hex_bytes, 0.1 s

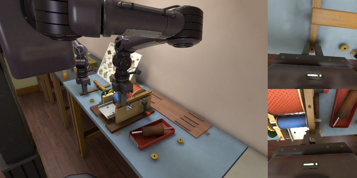R -42 449 659, 0 100 0, 62 0 -78, 17. L -311 571 941, -1 100 0, 62 0 -79, 17. Base. Camera 1444, 2 49 87, 100 -4 0

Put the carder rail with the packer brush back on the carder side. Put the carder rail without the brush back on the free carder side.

7FB8078087FD7F97FFECB800800800800800800EC6800800800
